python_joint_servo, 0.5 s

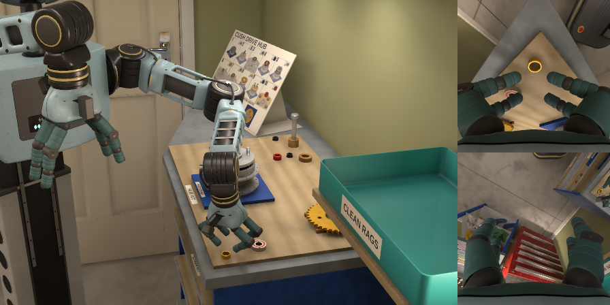R joints 132 17 -126 50 -47 102 114, 561 -192 372, 0 0 -100, 0 100 0, 112, tips 19 -66 131, 19 66 131, -19 66 131, -19 -66 131. L joints 75 31 -85 80 -108 95 -115, 521 186 29, -6 20 -98, -96 -27 0, 32, tips 19 24 109, 19 -24 109, -19 -24 109, -19 24 109. Torso joints 717. Base. Camera 1361 -612 785, -66 62 -41, 68 73 0
right.servo_j([2.307, 0.296, -2.199, 0.868, -0.820, 1.775, 1.994])
right.gripper.move(0.112)
right.move_thumb(0.019, -0.066, 0.131)
right.move_index(0.019, 0.066, 0.131)
right.move_middle(-0.019, 0.066, 0.131)
right.move_ring(-0.019, -0.066, 0.131)
left.servo_j([1.302, 0.541, -1.490, 1.397, -1.877, 1.659, -2.009])
left.gripper.move(0.032)
left.move_thumb(0.019, 0.024, 0.109)
left.move_index(0.019, -0.024, 0.109)
left.move_middle(-0.019, -0.024, 0.109)
left.move_ring(-0.019, 0.024, 0.109)
torso.move(0.717)
base.move(0.000, 0.000, 0.000)

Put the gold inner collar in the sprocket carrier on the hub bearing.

left.servo_j([1.271, 0.522, -1.508, 1.363, -1.899, 1.616, -2.013])
